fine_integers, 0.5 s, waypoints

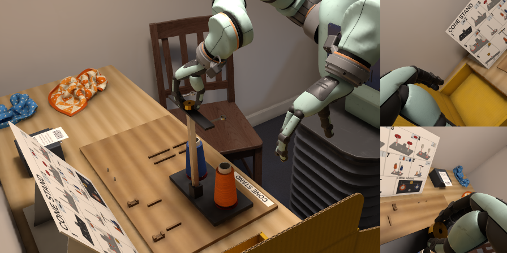R 553 -41 299, 0 0 -100, 55 -84 0, 21, tips 12 22 104, 20 55 105, 5 56 105. L 499 270 359, 0 0 -100, -100 0 0, 81, tips 13 10 103, 18 -89 104, 3 -90 105. Base. Camera 892 671 747, -36 -76 -54, -88 46 -6
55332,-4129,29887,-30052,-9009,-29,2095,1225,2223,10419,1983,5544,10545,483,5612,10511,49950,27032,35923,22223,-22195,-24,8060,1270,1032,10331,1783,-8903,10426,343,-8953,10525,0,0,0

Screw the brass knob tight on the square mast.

55385,-4088,29963,-31199,-3284,-14,2392,1211,2000,10445,1972,5658,10557,484,5732,10529,49931,26958,35880,22216,-22197,-5,8060,1270,1032,10331,1783,-8903,10426,343,-8953,10525,-2,100,1
